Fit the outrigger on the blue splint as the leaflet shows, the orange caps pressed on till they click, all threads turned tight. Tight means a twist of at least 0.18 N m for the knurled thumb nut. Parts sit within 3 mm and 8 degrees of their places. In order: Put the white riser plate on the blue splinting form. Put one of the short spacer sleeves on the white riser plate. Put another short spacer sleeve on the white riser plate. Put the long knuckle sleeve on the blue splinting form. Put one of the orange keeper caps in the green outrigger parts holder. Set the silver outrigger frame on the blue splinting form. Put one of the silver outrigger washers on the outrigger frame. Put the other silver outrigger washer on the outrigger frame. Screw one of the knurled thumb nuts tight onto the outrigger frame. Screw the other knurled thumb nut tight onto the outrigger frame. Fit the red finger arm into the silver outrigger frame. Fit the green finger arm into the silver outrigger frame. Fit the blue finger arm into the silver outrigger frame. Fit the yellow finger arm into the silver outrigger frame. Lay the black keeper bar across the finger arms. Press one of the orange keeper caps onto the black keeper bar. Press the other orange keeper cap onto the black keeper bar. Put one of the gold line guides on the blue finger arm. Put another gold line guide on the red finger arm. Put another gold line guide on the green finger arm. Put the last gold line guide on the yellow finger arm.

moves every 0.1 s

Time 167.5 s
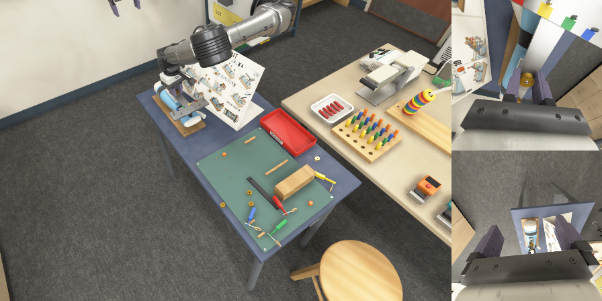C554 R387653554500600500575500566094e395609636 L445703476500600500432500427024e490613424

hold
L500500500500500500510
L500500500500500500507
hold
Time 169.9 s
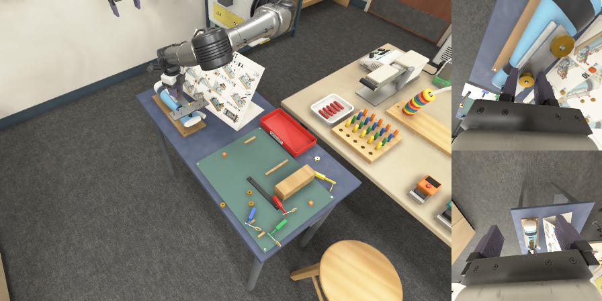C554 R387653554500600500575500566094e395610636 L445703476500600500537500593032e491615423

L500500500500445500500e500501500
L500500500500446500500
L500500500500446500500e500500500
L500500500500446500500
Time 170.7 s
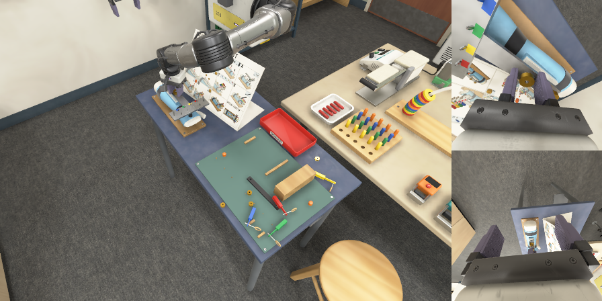C554 R387653554500600500575500566094e395610636 L445703476500600500404500529032e491617423

L500500500500446500500e502502497
L500500500500450501500
L499500500500469501500
L500501500500489500500
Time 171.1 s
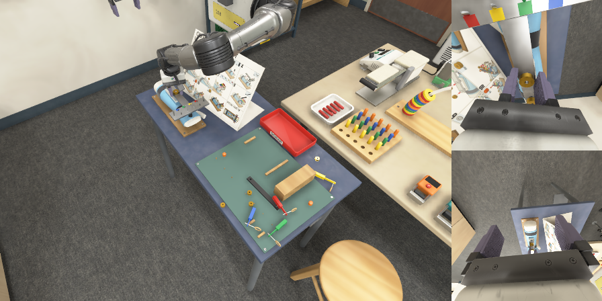C554 R387653554500600500575500566094e395609636 L445703476500600500404500472031e492618422

hold
hold
L500500500500500500468
hold
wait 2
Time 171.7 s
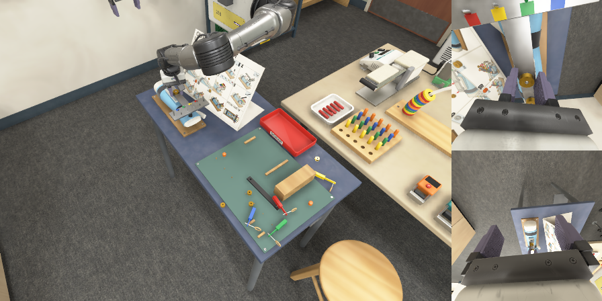C554 R387653554500600500575500566094e395609636 L445703476500600500404500471031e492618422

hold
hold
L500500500500504500500
L500500500500523500500e499496502
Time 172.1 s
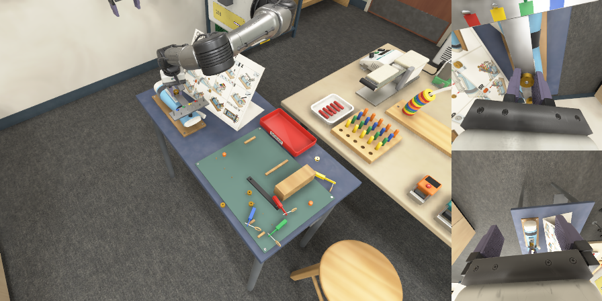C554 R387653554500600500575500566094e395609636 L445703476500600500404500473023e492618422

L500500500500544500500
L500500500500553500500
L500500500500555500500e499496501
L500500500500555500500
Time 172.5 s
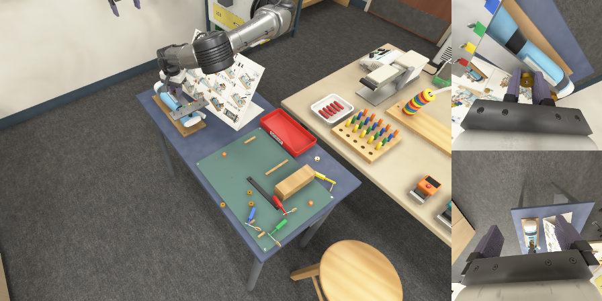C554 R387653554500600500575500566094e395610636 L445703476500600500410500544023e491617422

L500500500500554500500
L500500500500554500500e500497500
L500500500500555500500
L500500500500555500500
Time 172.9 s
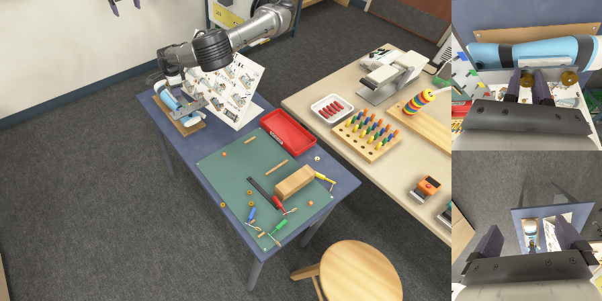C554 R387653554500600500575500566094e395610636 L445703476500600500472500596023e491616423

L501500500500555500500e498497503
L500500500500555500500
L500500500500556500500
L500500500500556500500e499497501
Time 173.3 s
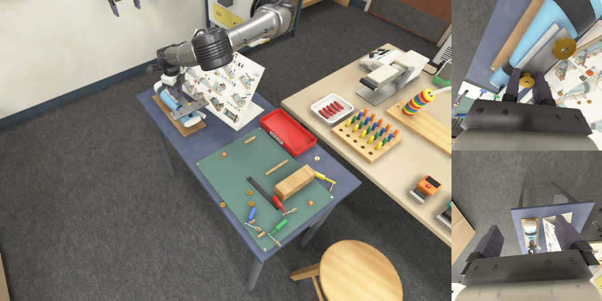C554 R387653554500600500575500566094e395610636 L445703476500600500550500586026e491616423

L500500500500556500500
L500500500500556500500
L500500500500555500500e499498501
L500500500500555500500
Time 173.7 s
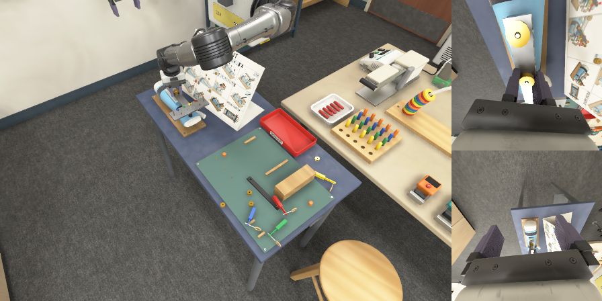C554 R387653554500600500575500566094e395610636 L445703476500600500598500521026e491615423

L500500500500556500500
L500500500500555500500e499496502
L500500500500551500500
L500500500500533500500
